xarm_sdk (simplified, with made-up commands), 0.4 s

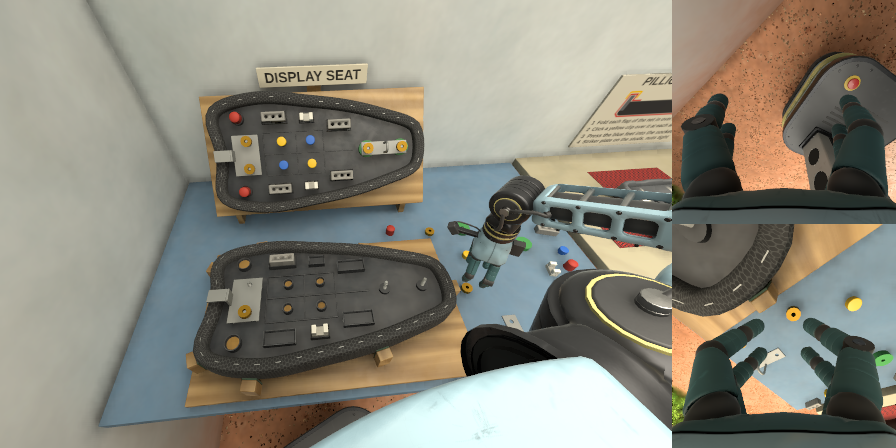R 245 -480 896, -7 -3 -100, 56 -83 -1, 39, tips 18 -28 131, 19 28 131, -19 28 131, -19 -28 131. L 63 318 485, 0 0 -100, 48 -88 0, 112, tips 19 66 131, 19 -66 131, -19 -66 131, -19 66 131. Base. Head -29 50. Camera 117 -38 1451, 56 -31 -77, -48 -88 0
right.set_servo_cartesian([245.2, -480.3, 896.1, -179.2, 4.4, 34.2])
right.set_gripper_position(300)
right.move_thumb(18.1, -27.9, 131.0)
right.move_index(18.6, 27.7, 131.0)
right.move_middle(-18.6, 27.8, 131.1)
right.move_ring(-18.6, -28.0, 130.9)
left.set_servo_cartesian([63.0, 317.9, 485.2, -180.0, 0.0, 28.5])
left.set_gripper_position(850)
left.move_thumb(18.6, 66.1, 131.0)
left.move_index(18.6, -66.1, 131.1)
left.move_middle(-18.6, -66.1, 131.1)
left.move_ring(-18.6, 66.1, 131.0)
base.move(0.0, 0.0, 0.0)
head.move(-28.7, 50.0)

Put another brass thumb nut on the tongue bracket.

right.set_servo_cartesian([232.6, -510.2, 845.2, -179.9, 4.6, 36.7])
right.set_gripper_position(301)
right.move_index(18.6, 28.0, 131.1)
right.move_middle(-18.6, 27.7, 131.2)
right.move_ring(-18.6, -27.6, 131.5)
left.set_servo_cartesian([63.2, 318.0, 485.2, -179.9, 0.0, 28.5])
base.move(0.0, -0.1, 0.0)
